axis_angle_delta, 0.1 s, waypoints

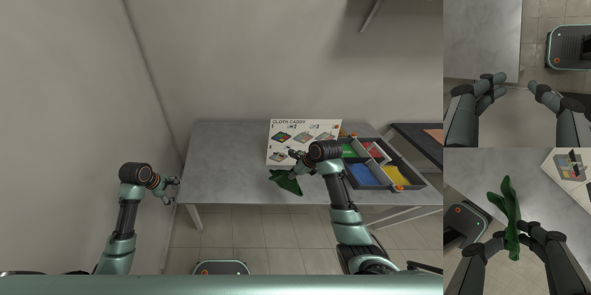R 486 -323 1009, 18 7 -98, 65 -76 7, 2, tips 0 -12 146, 12 6 147, -12 8 147. L 414 207 986, 16 -26 -95, -99 1 -17, 32, tips 0 25 146, 12 -24 147, -12 -24 146. Base. Head 0 49. Camera 131 -1 1610, 66 0 -75, 0 -100 0

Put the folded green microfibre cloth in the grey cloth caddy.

right position: -2.6 -2.6 -0.1; rotation: 0.33 0.25 -0.91 10.3; gripper: 0.0; thumb: 0.0 1.2 -0.5; index: 0.0 -0.9 -0.4; middle: 0.0 -1.0 -0.4
left position: 0.0 0.1 0.0; gripper: 3.3; thumb: 0.0 0.1 0.0; index: 0.0 0.0 0.0; middle: 0.0 0.1 0.0
base: 0.1 0.0 0.0
head: -0.6 0.4
